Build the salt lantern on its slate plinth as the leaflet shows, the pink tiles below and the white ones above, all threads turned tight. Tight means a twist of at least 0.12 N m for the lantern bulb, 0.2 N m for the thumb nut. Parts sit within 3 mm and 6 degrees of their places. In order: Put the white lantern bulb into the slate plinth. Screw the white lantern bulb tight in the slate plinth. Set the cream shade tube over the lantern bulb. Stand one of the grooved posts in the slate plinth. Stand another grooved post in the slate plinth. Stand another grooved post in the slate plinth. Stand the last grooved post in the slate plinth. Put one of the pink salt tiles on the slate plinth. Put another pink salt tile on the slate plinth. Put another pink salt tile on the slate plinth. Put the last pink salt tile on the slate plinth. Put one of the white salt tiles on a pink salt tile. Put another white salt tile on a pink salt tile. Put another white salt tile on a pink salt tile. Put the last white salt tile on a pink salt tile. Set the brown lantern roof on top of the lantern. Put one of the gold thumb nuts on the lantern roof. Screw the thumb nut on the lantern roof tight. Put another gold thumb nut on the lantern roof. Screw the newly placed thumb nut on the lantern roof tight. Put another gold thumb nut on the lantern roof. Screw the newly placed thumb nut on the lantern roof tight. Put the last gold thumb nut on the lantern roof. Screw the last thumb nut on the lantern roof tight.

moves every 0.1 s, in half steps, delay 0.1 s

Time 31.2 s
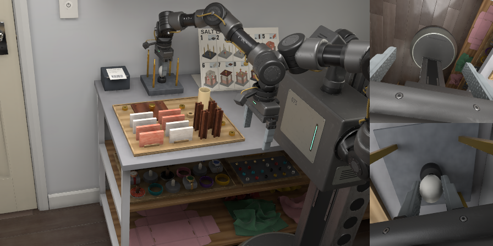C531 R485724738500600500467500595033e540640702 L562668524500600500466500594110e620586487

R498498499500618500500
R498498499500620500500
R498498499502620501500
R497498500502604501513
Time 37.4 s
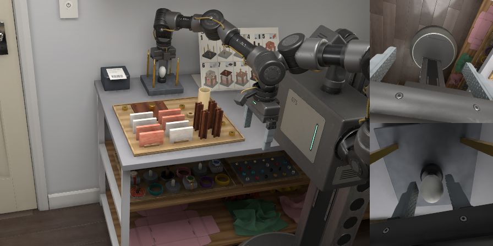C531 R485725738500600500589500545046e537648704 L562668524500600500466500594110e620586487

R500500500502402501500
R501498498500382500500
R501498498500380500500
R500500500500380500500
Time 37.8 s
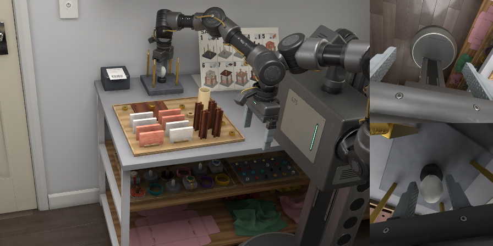C531 R485725738500600500540500592046e539645704 L562668524500600500466500594110e620586487

R500500500500380500500e503472490
R500500500500380500500
R500498500500380500500
R500498500500382500500
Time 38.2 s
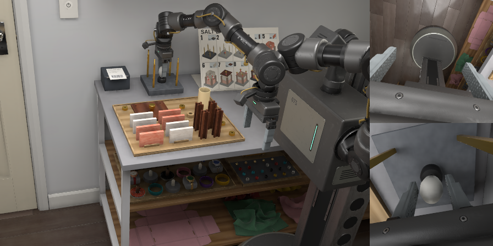C531 R485725738500600500454500589046e540640702 L562668524500600500466500594110e620586487

R500498500500380500500
R500500500502380501500
R501500498499380502500
R500498500500380500500
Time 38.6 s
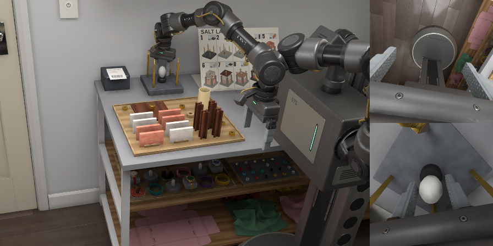C531 R485725738500600500402500519046e539636700 L562668524500600500466500594110e620586487

R500498500502382501500
R500500500500382500500
R500500500500382500500
R500500500500380500500
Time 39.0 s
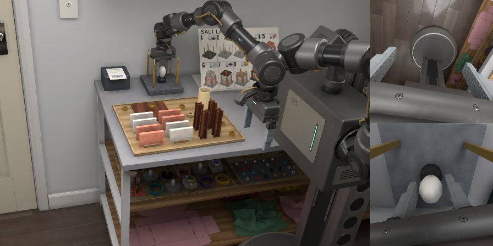C531 R485725738501600500424500435046e538633696 L562668524500600500466500594110e620586487

R500498500499382502500
R500498500499380502500
R500498500500380500500
R500500500500380500500
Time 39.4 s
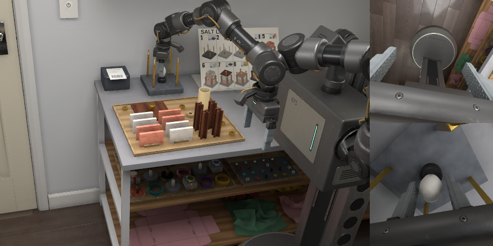C531 R485725738500600500502500400046e536632693 L562668524500600500466500594110e620586487

R500500500500396500483
R500500500500476500500
R500500500500562500500
R501500498499602502500
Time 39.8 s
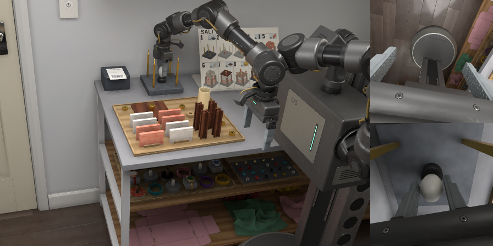C531 R485725738500600500543500410033e534632691 L562668524500600500466500594110e620586487

R503500500499610502500
R501500498500610500500
R501500498498612499495
R501500498498610499500
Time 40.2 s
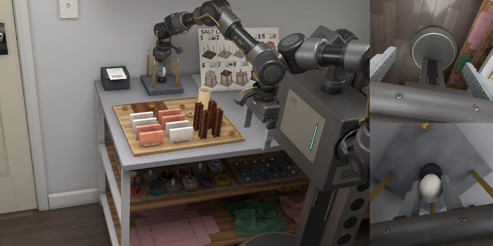C531 R485725738500600500465500406033e537632694 L562668524500600500466500594110e620586487

R501500498500612500500
R501500498499610502500
R500500497500612500500
R500500497500610500500
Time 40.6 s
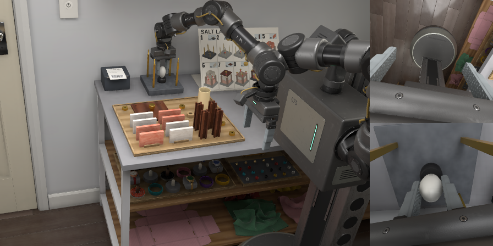C531 R485725739500600500407500463033e539633697 L562668524500600500466500594110e620586487

R500500497499608502500e506508512
R500500497499610502500
R500500497499612502500
R500500497500610500500
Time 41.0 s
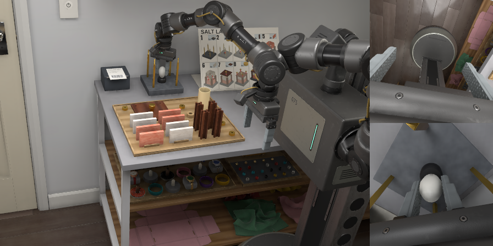C531 R485725739500600500409500542033e540636700 L562668524500600500466500594110e619586487

R498500496500610500500
R497500498499610502500
R497500498500610503500
R500500500500612500500
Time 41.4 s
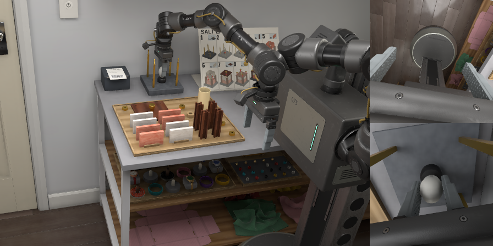C531 R485725738500600500468500595034e540640702 L562668524500600500466500594110e620586487

R503500500498606499500
R504500498498568499500
R501500498500526500500
hold
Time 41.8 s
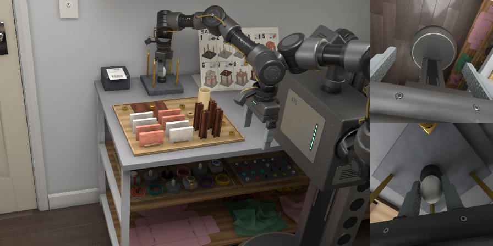C531 R485725738500600500526500597033e539643704 L562668524500600500466500594110e620586487

hold
R501502498498502499513
hold
R501500498500502500500
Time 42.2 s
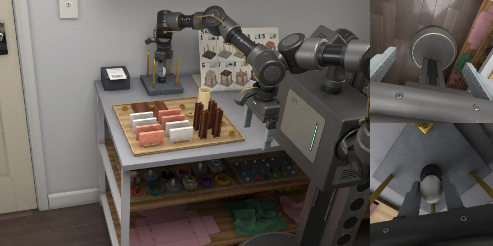C531 R485725738500600500527500596041e539644704 L562668524500600500466500594110e620586487

hold
hold
hold
hold
R500474500
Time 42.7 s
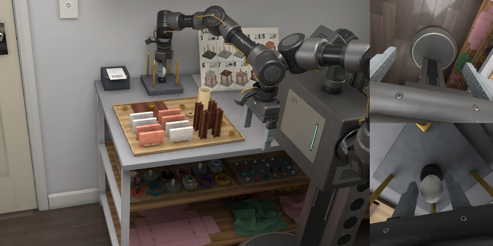C531 R485725738500600500528500596046e539644704 L562668524500600500466500594110e620586487

R500444500
R501408498
R506386492500498500500
R518382476500494500500e520422467
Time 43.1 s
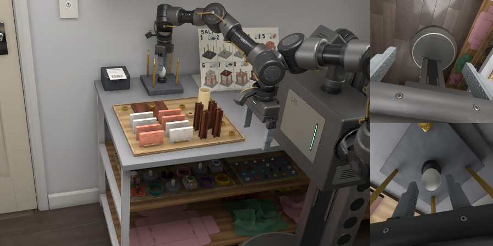C531 R485715738500600500528500596046e539639701 L562668524500600500466500594110e619586487

R537400458500488500500e549410485
R561432441501482498500e586418513
R573464428501478498529e605432531
R582486417498476499500e614440530
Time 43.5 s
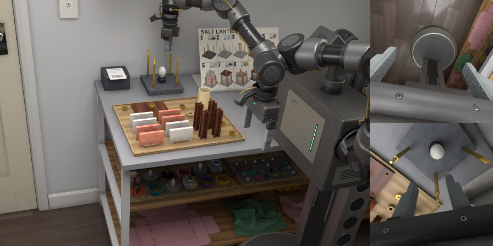C531 R492694730499600500520500598046e549621698 L562668524500600500466500594110e620586487

R589500407498474499500e612456528
R594506401498472499500e604476530
R596508399498470499500
R594510401500470497500
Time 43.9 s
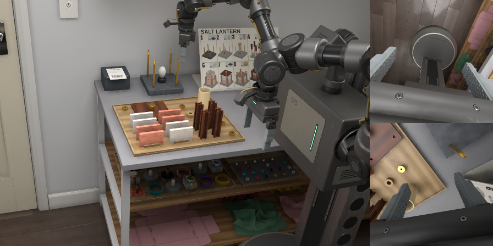C531 R511693711499600500501500600075e574612705 L562668524500600500466500594110e620586487

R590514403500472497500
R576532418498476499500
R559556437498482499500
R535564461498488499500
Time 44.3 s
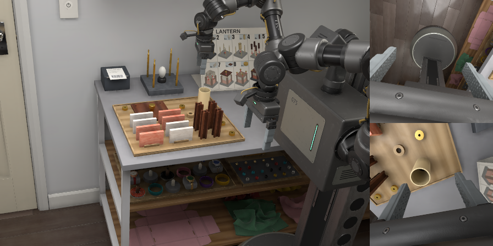C531 R529696691499600501481499598075e588613710 L562668524500600500466500594110e620586487

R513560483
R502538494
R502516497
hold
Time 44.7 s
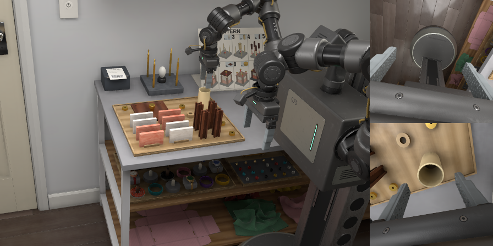C531 R534708686500600500476500597075e586620714 L562668524500600500466500594110e620586487

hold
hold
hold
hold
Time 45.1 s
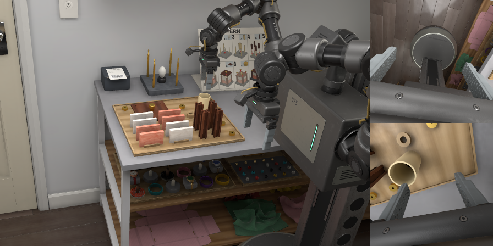C531 R534708686500600500476500597075e586620714 L562668524500600500466500594110e620586487

hold
R500496487502500494500
R501492473503500487500
R500490457506500479500
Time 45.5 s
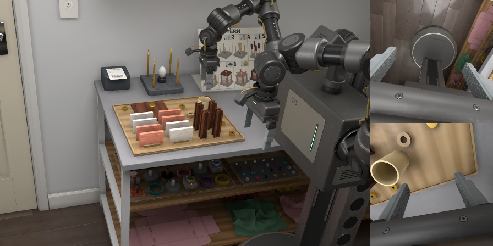C531 R534708685501600501476500597075e584619714 L562668524500600500466500594110e620586487

R500486444507500475500e427456438
R502488446505500474500
R501494456504500478500
R501508473503500487500
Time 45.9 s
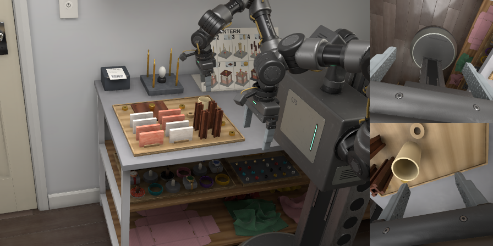C531 R534705675519598505476499597075e570611702 L562668524500600500466500594110e620586487

R501520486
R501516496500500497500
R501506498
hold
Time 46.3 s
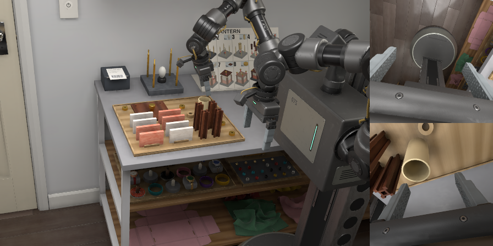C531 R534708671525597507476500597075e563611698 L562668524500600500466500594110e620586487

hold
R498498499498486503500
R497498500497470508500
R497498498496450512500
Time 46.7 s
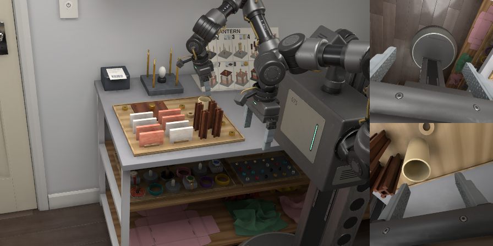C531 R534708670524597507472500596075e563611698 L562668524500600500466500594110e620586487

R496496495492434514500
R495496494488426516500
R495496494486422515500
R496496492485422513500
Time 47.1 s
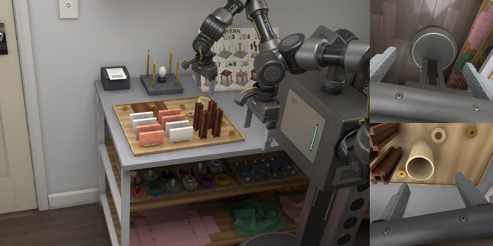C531 R533707669511599509433500574075e568611701 L562668524500600500466500594110e620586487

R496496489483422509500
R499494489482422507500
R501494488482422504500
R501494488480420500500
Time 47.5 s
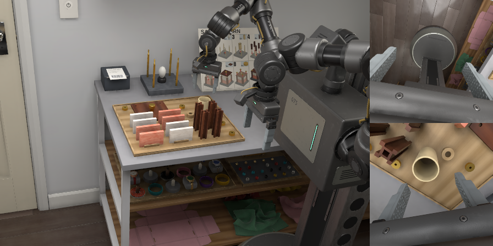C531 R532706668500600499403500525075e575616709 L562668524500600500466500594110e620586487

R501496488480420497500
R503496487481420495500
R506494489482424494500
R506496492485434493500
